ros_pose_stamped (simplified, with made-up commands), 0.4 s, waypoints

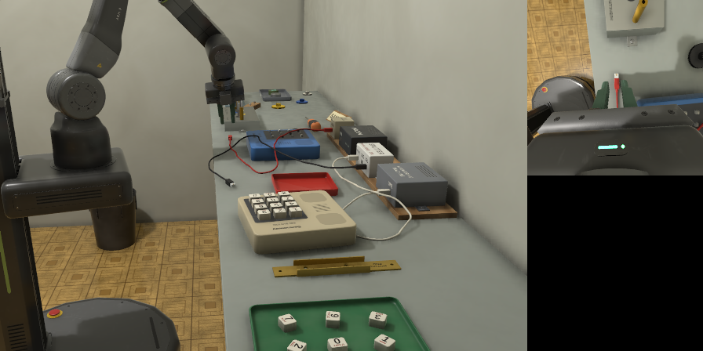R 487 129 867, 16 32 -93, 97 -22 9, 22. Base. Camera 75 -1427 1242, 30 89 -33, 95 -32 0
pose: {position: {x: 0.4875, y: 0.1291, z: 0.8670}, orientation: {x: -0.763, y: -0.619, z: -0.166, w: 0.078}}
gripper: {position: 0.0218}
base: {forward: 0.0000, left: 0.0000, turn_left: 0.000}

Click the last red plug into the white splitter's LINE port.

pose: {position: {x: 0.4885, y: 0.1260, z: 0.8496}, orientation: {x: -0.773, y: -0.607, z: -0.170, w: 0.078}}
